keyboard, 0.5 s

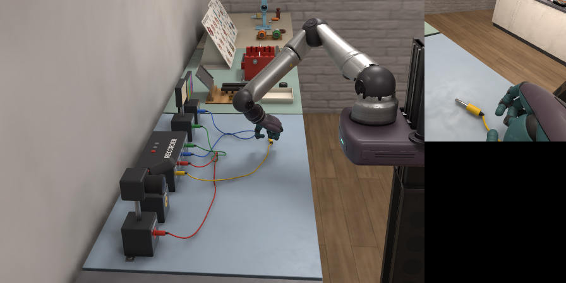R 175 821 1765, -7 94 33, 98 1 20, 12, tips 18 28 107, 17 66 108, 6 44 74, -10 40 66, -21 40 59. Base. Camera 864, -2 42 91, 100 4 0

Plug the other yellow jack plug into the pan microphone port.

> d13 f7 w13 e1
